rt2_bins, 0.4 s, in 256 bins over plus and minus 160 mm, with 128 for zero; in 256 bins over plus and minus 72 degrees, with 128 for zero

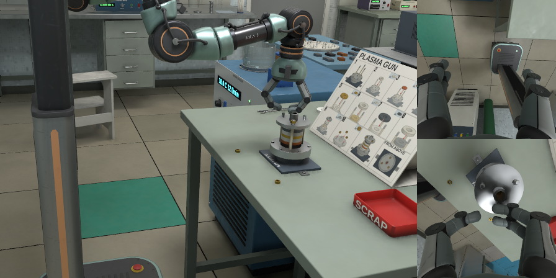R 476 -302 152, 0 1 -100, 85 -53 -1, 17, tips 0 -18 129, 12 16 130, -12 17 130. L 276 291 225, 0 0 -100, 0 -100 0, 126, tips 0 75 145, 12 -74 147, -12 -74 147. Base. Camera -104 -1403 554, 30 88 -37, 95 -30 4

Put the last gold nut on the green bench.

0 140 114 112 127 128 92 220 128 128 128 128 128 128 128 128 128 128 128 128 128 128 128 0 128 128 128 128 128 128 128 128 128 128 128 128
